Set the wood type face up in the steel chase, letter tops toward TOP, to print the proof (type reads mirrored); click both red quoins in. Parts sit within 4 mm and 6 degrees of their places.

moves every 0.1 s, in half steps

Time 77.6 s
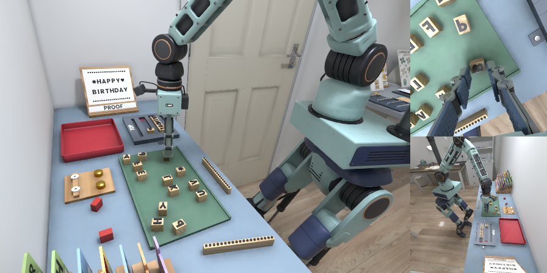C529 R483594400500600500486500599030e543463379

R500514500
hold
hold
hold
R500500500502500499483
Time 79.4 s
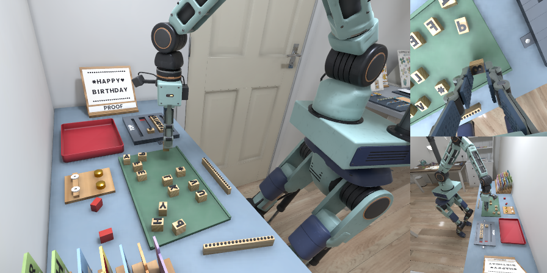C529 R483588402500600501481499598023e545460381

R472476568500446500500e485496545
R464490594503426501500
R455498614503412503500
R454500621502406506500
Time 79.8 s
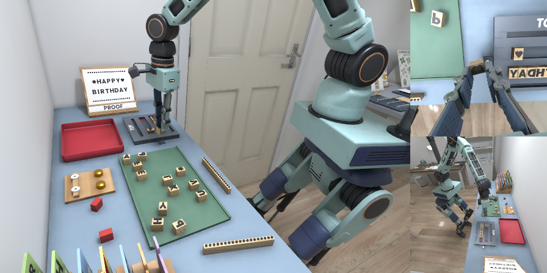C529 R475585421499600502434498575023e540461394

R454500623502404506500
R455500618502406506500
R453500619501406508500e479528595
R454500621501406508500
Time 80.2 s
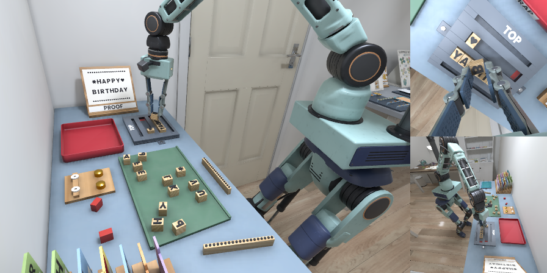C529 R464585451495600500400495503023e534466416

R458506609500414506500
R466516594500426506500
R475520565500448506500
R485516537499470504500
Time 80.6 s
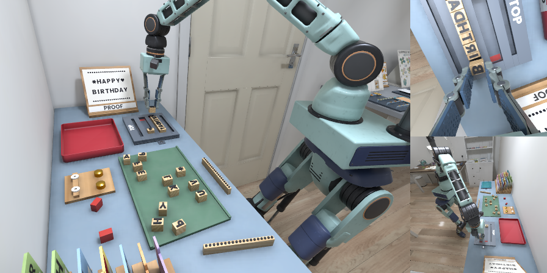C529 R458588469493600496410492457023e531476435

R494510513501486502500
R499504503
R500500500
hold
hold
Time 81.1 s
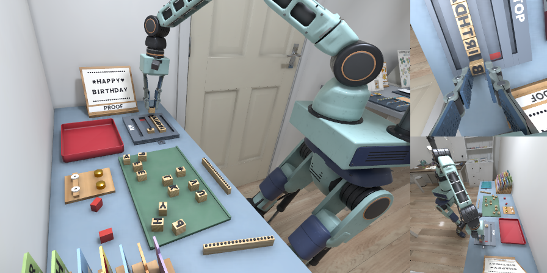C529 R457589470493600496412492453023e531478437

R502506499
R501512497
R501516497
R501518497
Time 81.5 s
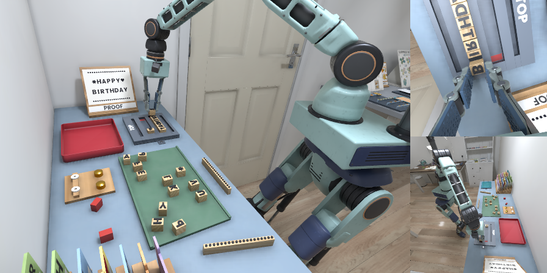C529 R458592470493600496412492453023e530479437

R501518497
R500514500
R503508501
hold
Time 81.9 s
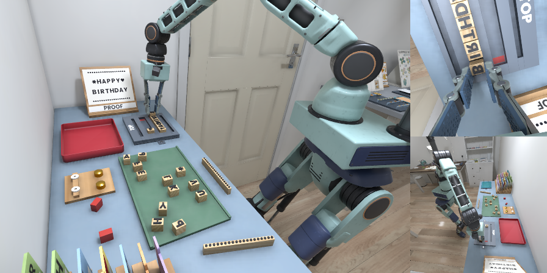C529 R458594470493600496412492453023e530480437

R501502497501500497500
R501506497504500492500
R501510496505500490500
R501510496506500492500
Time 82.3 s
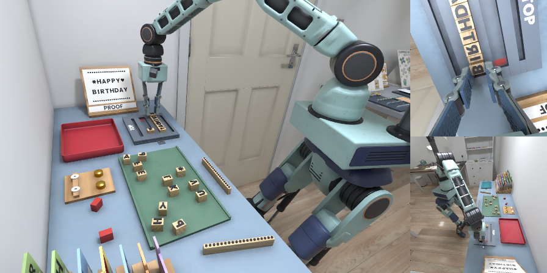C529 R458595469497600498412497453023e528482435

R501508496504500494500
R501504496
R501502497
R501502497500500500500
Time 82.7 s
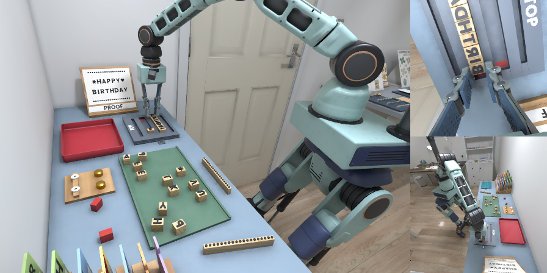C529 R458596468500600500412500453023e526483434

hold
hold
hold
R500502500500500500510
R500502500500500500507
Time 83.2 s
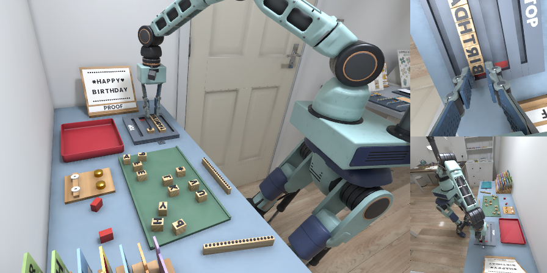C529 R458596468500600500412500453025e526483434

hold
hold
R500496500
R500490500
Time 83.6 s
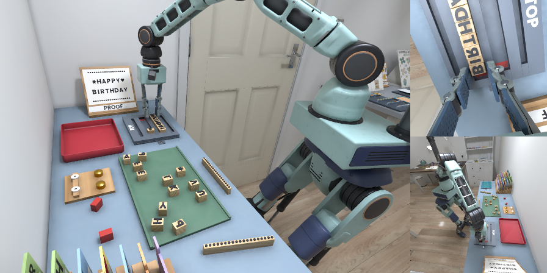C529 R458596468500600500412500453030e526483434

R501478496500502500500
R504464486500506500500
R509462463499516498500
R516470434499530498500
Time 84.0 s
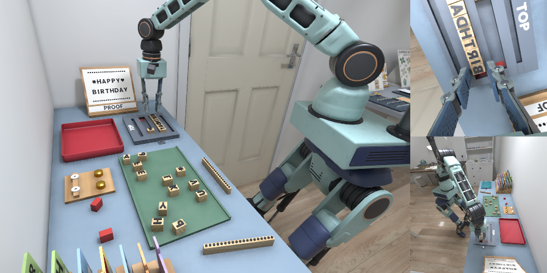C529 R459591466500600500410500456030e528478431

R523484404499544498500e512456427
R529494383499554498500
R531498376501556497500
R532500374501558497500
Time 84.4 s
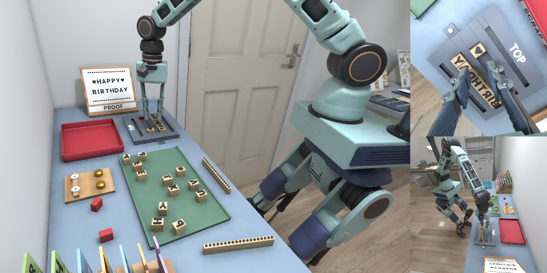C529 R464588444500600500401500490030e532469414

R531500372499560498500
R530500374499558498500
R531500372499558498500e526486413
R532500374499558498500e528490413
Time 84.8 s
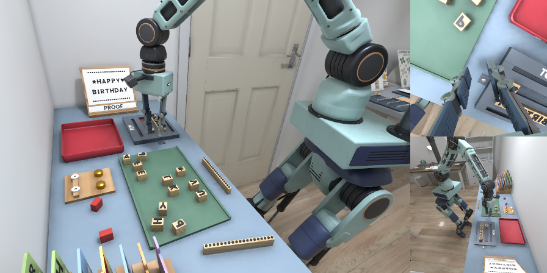C529 R470588416500600500406500534030e538463395

R530500374499558498500
R531500376499558498500
R532502374499558498500
R530500374501558497500
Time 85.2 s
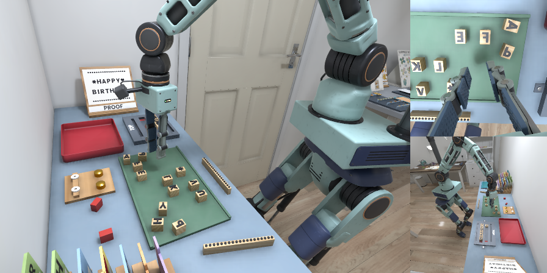C529 R477588384500600500434500575030e545462378

R531500372501560497500
R531500376500558500500e543516425
R529504385498554501500e540520430
R524512401500546500500
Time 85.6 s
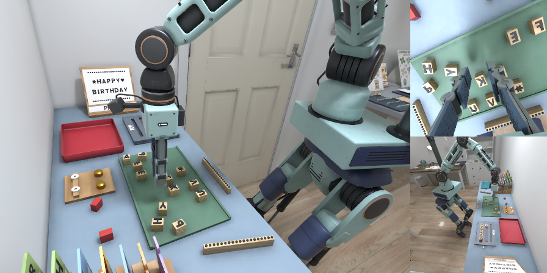C529 R484588357500600500471500596030e554466361

R517514431500532500500
R508512461500518500500
R503506484498508501500
hold
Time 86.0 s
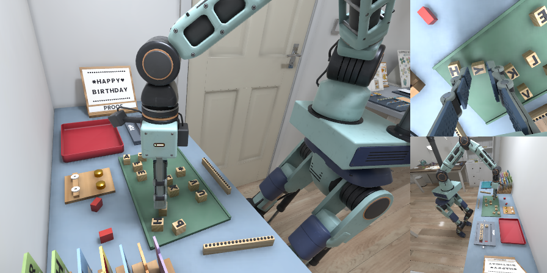C529 R486590347500600501487499599030e557469355

hold
hold
R498506501499502498500
R498512501
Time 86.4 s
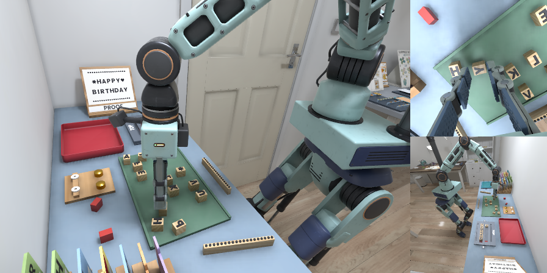C529 R486590347500600500488500599030e556469355

R498518501
R500520500
R500518500
R500514500
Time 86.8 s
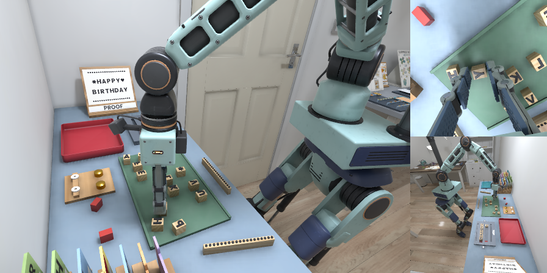C529 R486595347501600500489500599030e554471355

R500508500
hold
hold
hold
R500500500500500500483
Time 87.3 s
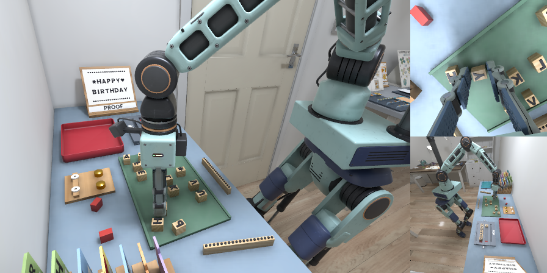C529 R486596347501600500489500599030e554472355

hold
hold
hold
hold
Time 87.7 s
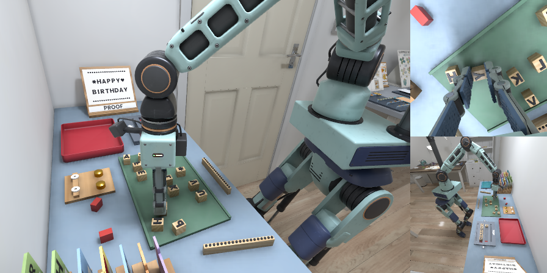C529 R486596347501600500489500599023e554472355

hold
hold
hold
R500496500
R500490500
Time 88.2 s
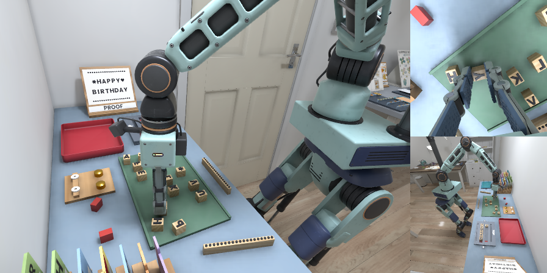C529 R486595347501600500489500599023e554471355

R498478501
R497460503500502500500
R496454518500506500500
R489462542502514499500
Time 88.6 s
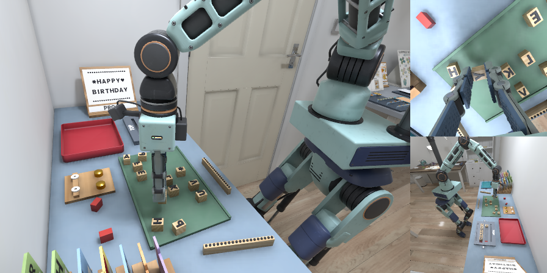C529 R485587350500600500492500600023e556467357

R478476568502524499500
R471490596504534499500e479498520
R467498612504540499500e471506522
R466502619504542499500e465510526
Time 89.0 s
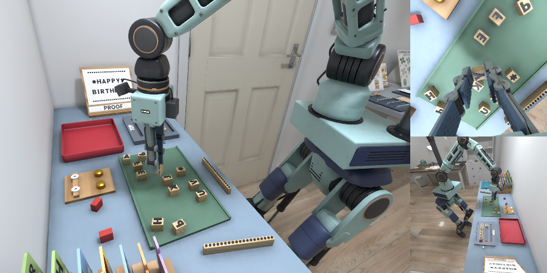C529 R479585371501600502519498598023e552466362

R464502621504542501500e459514530
R464500619504542501500e458516533
R466500621504542499500e455522536
R464500621504542499500e450526540
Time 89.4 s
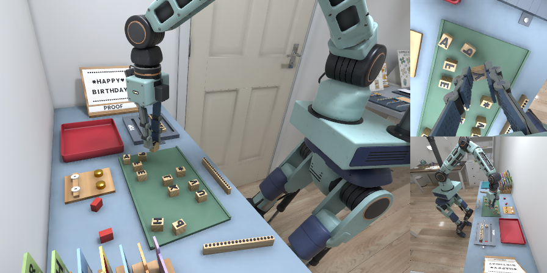C529 R471585398503600504549495587023e542470369

R464502619504544499500e449530544
R464502619504544499500e449534550
R466502619504542499500e449538555
R466500619502540499500e449542561
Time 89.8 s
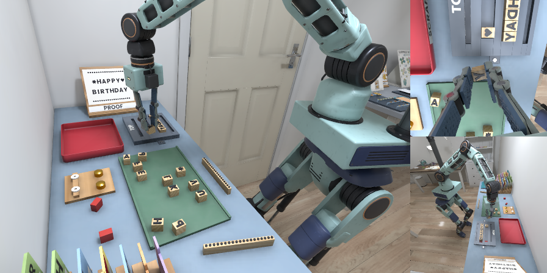C529 R464585424506600505575492566023e531478381

R467506612502538499500
R472516594502534499500
R482520565503524501500
R490516539503512501500
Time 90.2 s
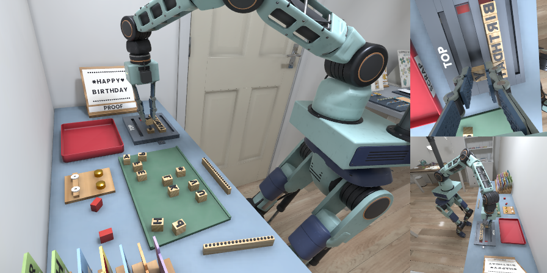C529 R459588442508600504587491549023e522487393

R496508514501504502500
R499504503
hold
hold
hold
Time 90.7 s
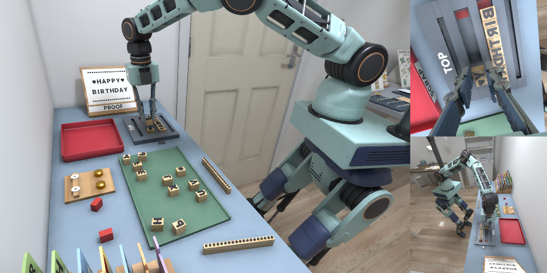C529 R459589444508600504588491547023e521488395

R501502496502500499500
R502508493
R503516495
R501520497
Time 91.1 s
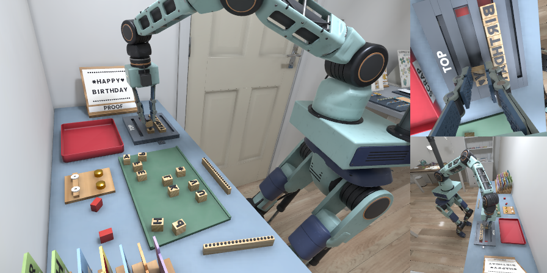C529 R459591443508600505588491547023e521489394

R500516500
R500512500
R499508498
R499504496
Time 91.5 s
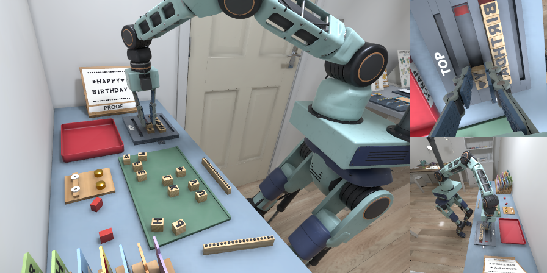C529 R459594443508600505588491547023e521490394

R501504496499500503500
R501506497496500508500
R504506499495500510500
R506508498496502508500
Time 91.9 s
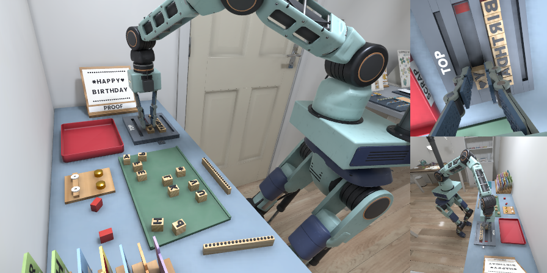C529 R459595442503600502588496547023e522488394

R504508499497500505500
R502506499499500503500
hold
hold
